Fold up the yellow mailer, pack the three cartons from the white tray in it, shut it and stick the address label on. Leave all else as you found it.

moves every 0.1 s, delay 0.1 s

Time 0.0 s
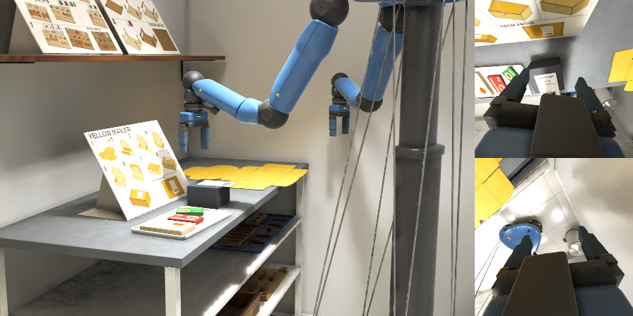C509 R611583912500600500565500576094e626539834 L462578766500600500565500576094e527542727

hold
R493499488500494501500
R482497470500486502500
R474496459502481502500
R473495456504479503500
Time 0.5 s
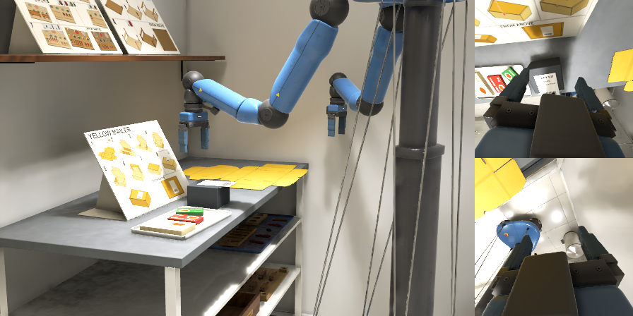C509 R606582903498600501553501585094e626542830 L462578766500600500565500576094e527542727

R473496456505479504500
R473496457505479504500
R473496457505479504500
R473497457504478504500
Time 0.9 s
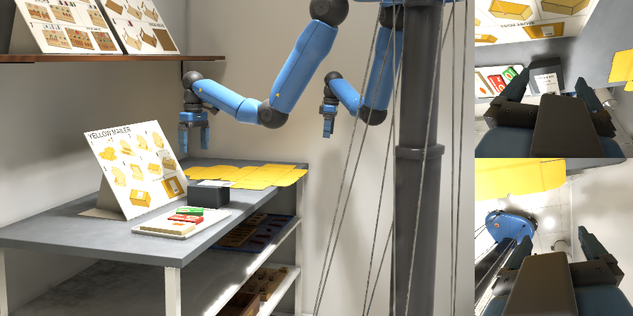C509 R593580884492599507523495597094e626549812 L462578766500600500565500576094e527542727

R473497456503478503500
R472496456502478503500
R472496455502478503500
R472496455501478503500
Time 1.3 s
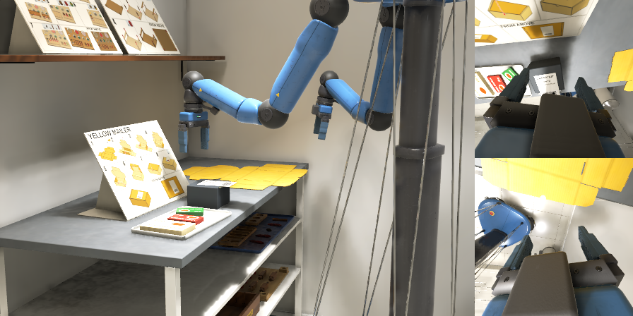C509 R581578864484598508490490599094e628553799 L462578766500600500565500576094e527542727

R472496456501478503500
R472496456501478503500
R472496456500478503500
R471496456500478503500
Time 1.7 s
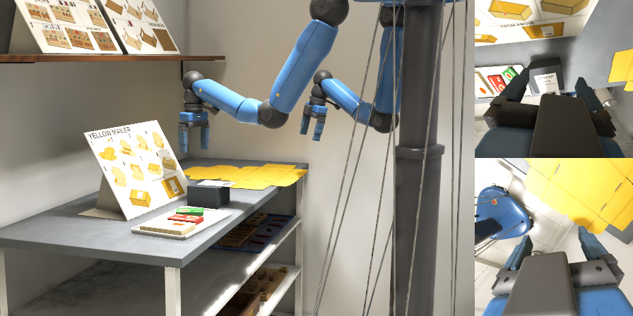C509 R569577844479598504458487590094e631554791 L462578766500600500565500576094e527542727

R472496456500479502500
R472496457500479502500
R475496462500481502500
R480497469499485502500
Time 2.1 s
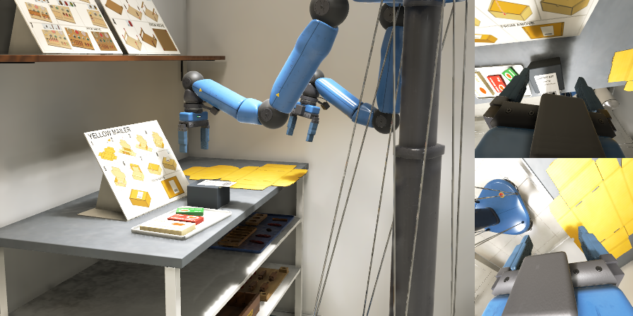C509 R557575825476597498432485572094e632554788 L462578766500600500565500576094e527542727

R487498480499490502500
R494499493
hold
R500500500
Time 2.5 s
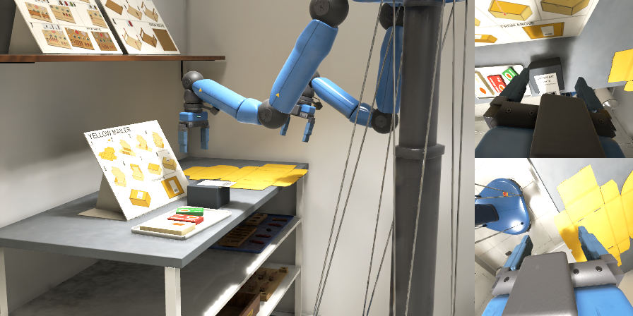C509 R552574818474597494424484563094e630554788 L462578766500600500565500576094e527542727

hold
B501498501
B504492505
B509483509
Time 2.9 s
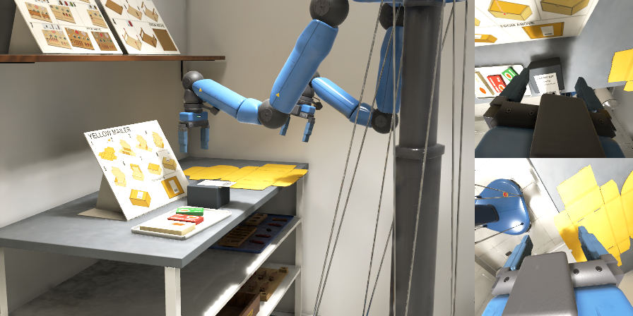C509 R552574819474596494424484563094e630554789 L462578766500600500565500576094e527542727

B513475514
B517467518
B521461521
B524455525
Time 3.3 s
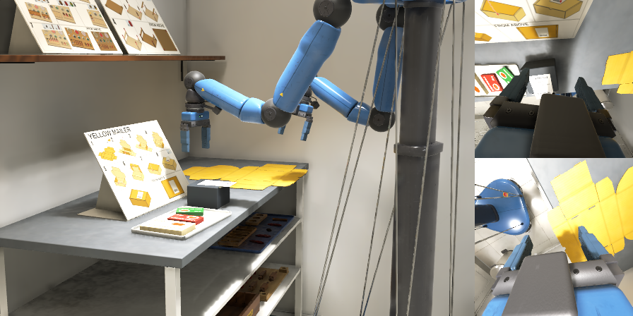C509 R551574829475596493421484560094e630554801 L463578772500600500561500579094e530542735

B527450528
B529446531
R500500501 B530444532
B532441533
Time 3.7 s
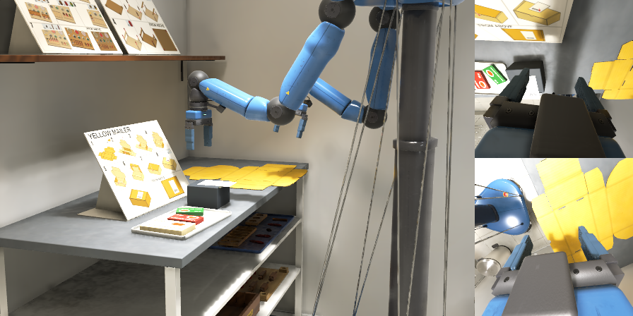C509 R547574848475596491416484552094e629554826 L465578784500600500553500585094e535542752

B533440533
B532442533
B530443532
B529445531
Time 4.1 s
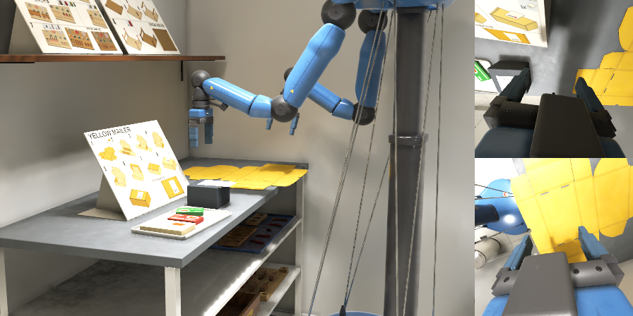C509 R541574871476596488411484544094e625554856 L466578798500600500545500590094e539542773

B527450529
B525455526
B521460522
B517467519
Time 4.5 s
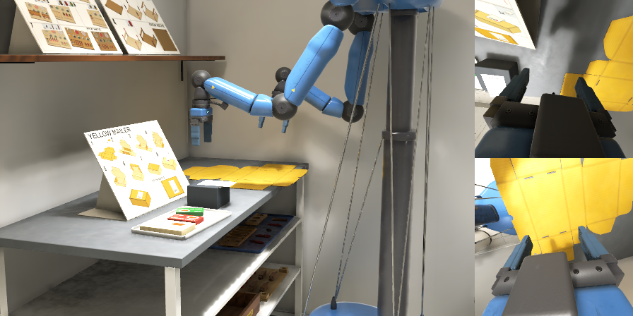C509 R534574888478596486408484536094e619554882 L466578809500600500537500593094e541542791

B513474515
L501499497 B510482510
B505490505
hold
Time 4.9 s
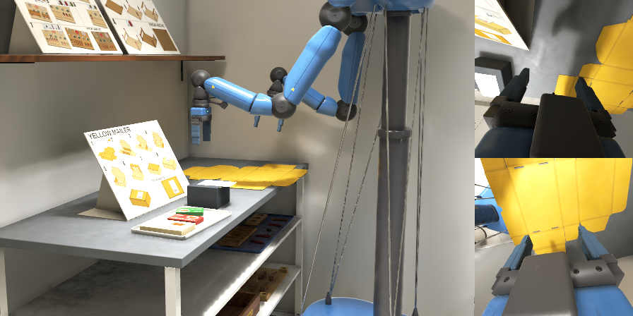C509 R530574896478596485407484532094e614554895 L465578815500600500533500594094e541542800

hold
hold
hold
hold
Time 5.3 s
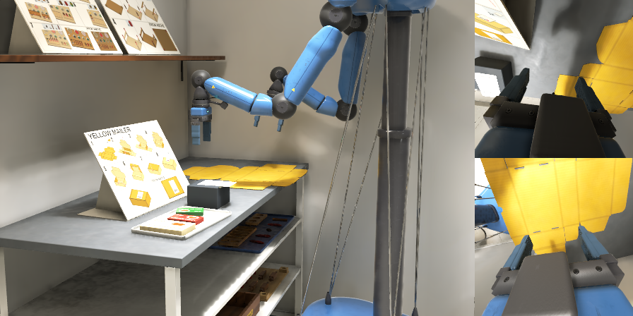C509 R531574895478596486407484532094e614554896 L466578813500600500533500594094e541542801

hold
hold
hold
hold
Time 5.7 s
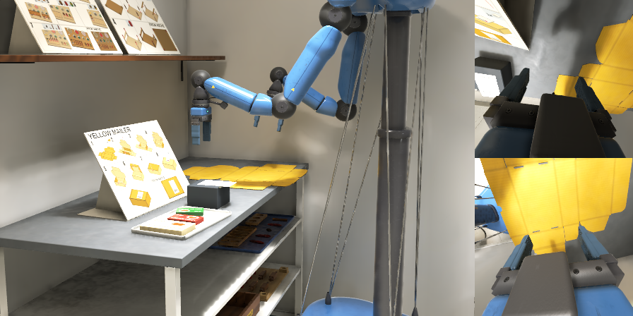C509 R531574896478596485407484532094e614554896 L465578815500600500533500594094e541542801

hold
R500504500e500505500 L500504500e500505500
R500513501e500513500 L500512501e500513500
R500520501e500519500 L500519501e500519500
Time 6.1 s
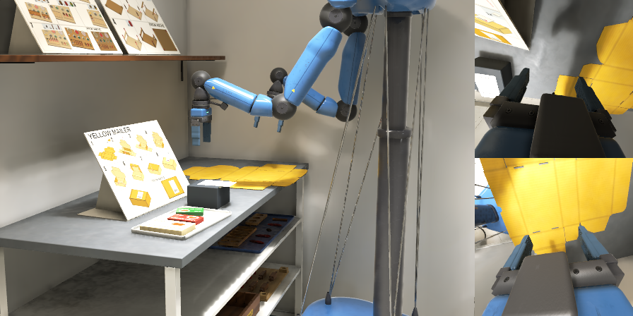C509 R531576895478596485407484532094e614555896 L466579814500600500533500594094e541543801

R500522500e501521500 L500522500e501521500
R500521499e500521500 L500521499e500521500
R500515499e499519500 L500516499e499518500
R501507500e499510500 L500508500e499510500
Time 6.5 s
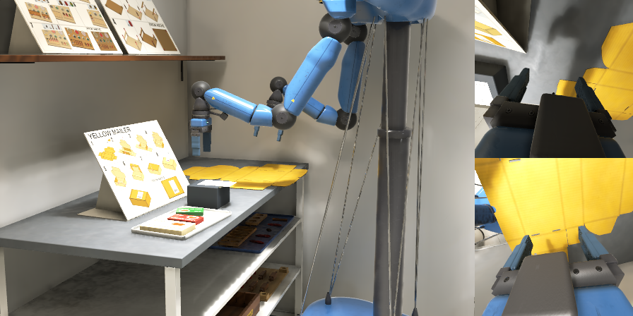C509 R531586895478596485407484532094e615564896 L465589814500600500533500594094e541552801

hold
hold
hold
hold
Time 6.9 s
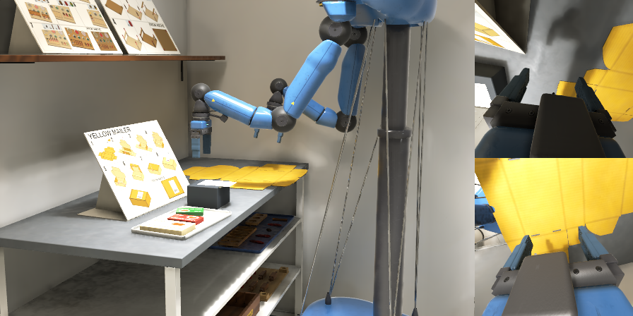C509 R531586896478596485407484532094e614566896 L465590814500600500533500594094e541554801

R499516491500500497500 L500501509500506501500
R499532482499500495500 L499501518501513503500
R499538480499500494500 L499502523500516501500
R499537481500501494500 L499502524500517498500
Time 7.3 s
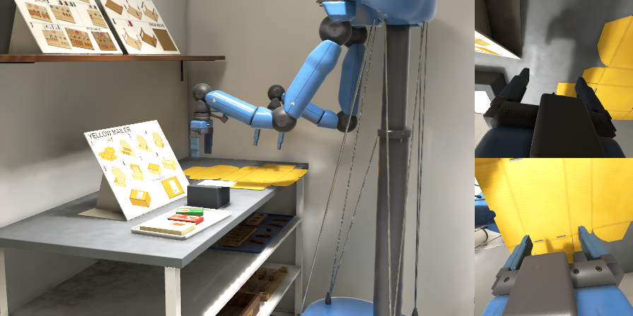C509 R530596890483597485406489532094e615566895 L465590819498600501545500589094e541554802

R499535482500501494500 L498501524500517498500
R499533482499500495500 L498501524500517499500
R500527485499500496500 L498501523500517499500
R500520489499500497500 L498501523500517499500
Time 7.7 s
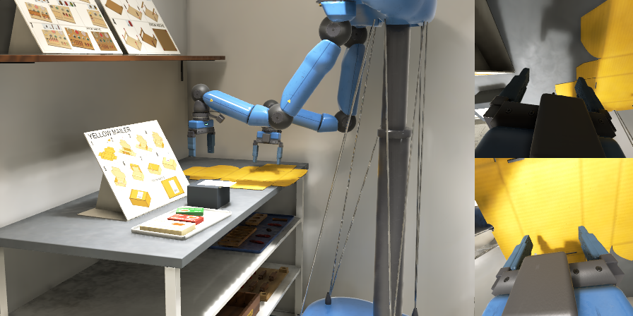C509 R530610883491598484406497533094e614566895 L465591829501600500564499577094e539552807

R500511493499500498500 L498501523500517500500
L497501522500517500500
L496501522501517500500
L496502522501517499500
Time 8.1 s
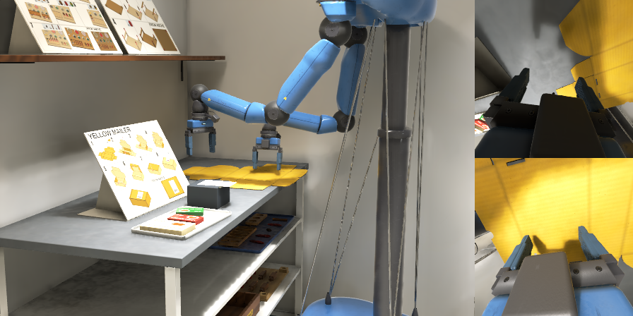C509 R530616880495598483406500533094e612566895 L463592840502600500584499554094e536549812

L496502522500517499500
L495502522500517500500
L495503521501517500500
L495506520501517500500
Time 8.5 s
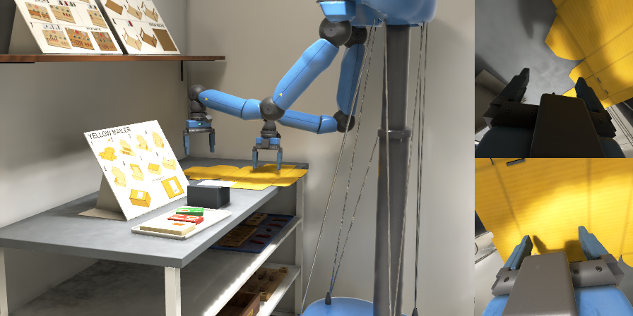C509 R530615880494598483406500533094e613566895 L461593850503600500595498530094e532545817

L495511517500517500500
L495516513500517500500
L497522508501517500500
R500501500 L498526502501517500500
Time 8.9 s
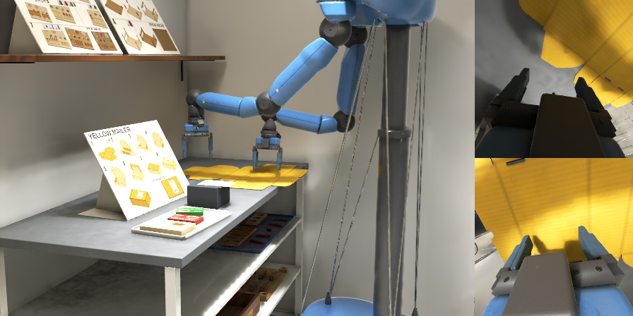C509 R530615880494598483406500533094e613566895 L459599857503600499600497504094e529541821

R500508500 L498527497500517500500
R500515500 L498527494500517500500
R500517500 L499527493501516500500
R501516500 L499525494501514500500
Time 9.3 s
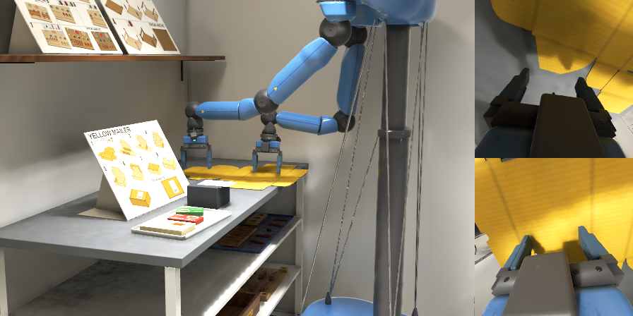C509 R530619880495598483406500533094e613566895 L458610856504600499598496480094e527539822

R501513500 L499514497500509500500
hold
L498502501
hold
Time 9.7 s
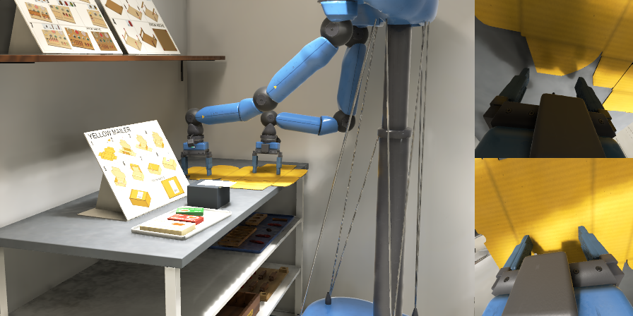C509 R530620880494599484406500533094e612566895 L458616854503600499594496467094e525537822

hold
hold
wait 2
L497501501
L496501502
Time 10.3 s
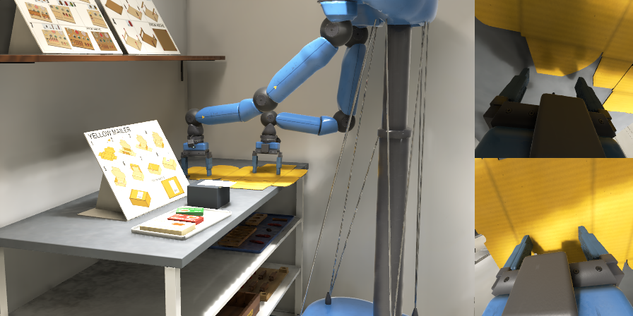C509 R530620880494599484406500533094e612566895 L458617854503600499594496467094e525538822

hold
hold
L499506499
L500511498
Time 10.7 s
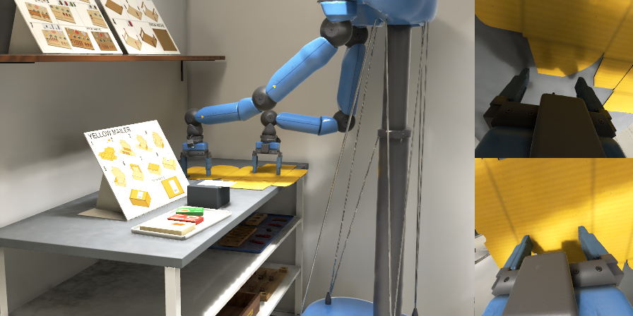C509 R530620880494599484406500533094e612566895 L458617855503600499594496467094e525536822

L501512499
L501511499
L505507499
L508502498
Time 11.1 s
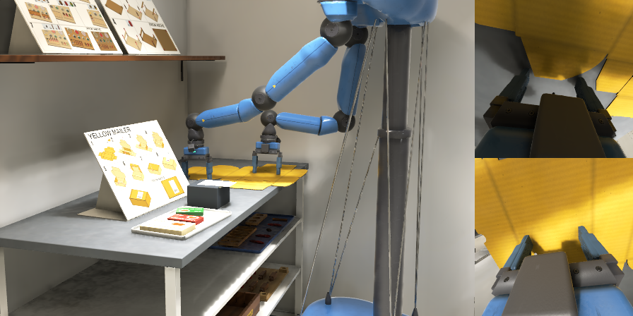C509 R530620880494599484406500533094e612566895 L459621854503600499594497467094e524536822

L508499499500500500500
L505495499
L505491500
L506487499
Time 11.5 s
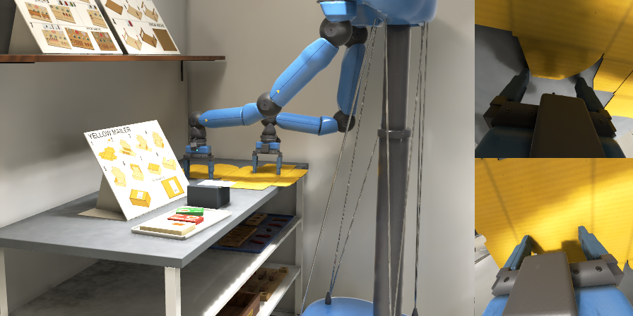C509 R530620880494599484406500533094e612566895 L460619853501600500595499468094e529542820

L509482498500500499500
L513478497500500500500
L516476496
L519478495500502498500
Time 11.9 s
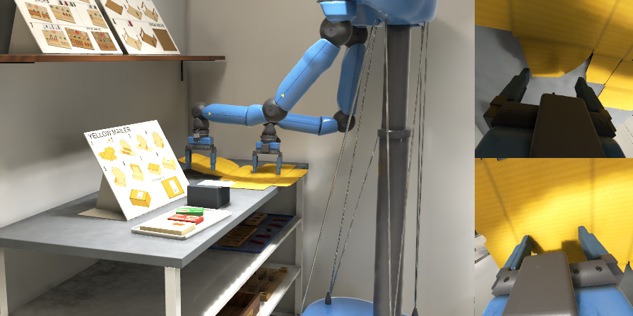C509 R530620880495599484405500533094e612566895 L463609852498600500595502469094e534546818

R499500500500500500500 L495507503500500500500
hold
R497502500
hold
